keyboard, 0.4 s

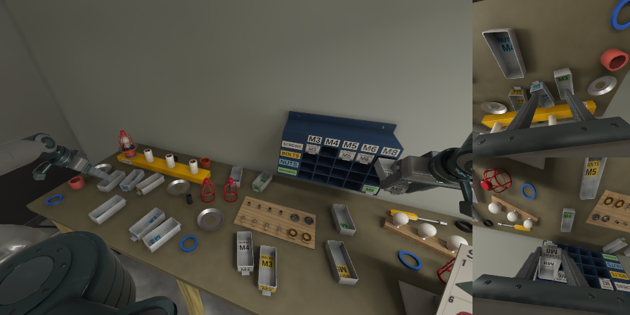R 466 375 405, 17 81 56, -96 0 28, 51. L -584 531 638, 20 87 46, -92 1 39, 68. Base. Head 38 34. Camera 630, 0 56 83, 100 0 0

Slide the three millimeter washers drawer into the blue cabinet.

R> x11 L> a22 f21 w7 q3
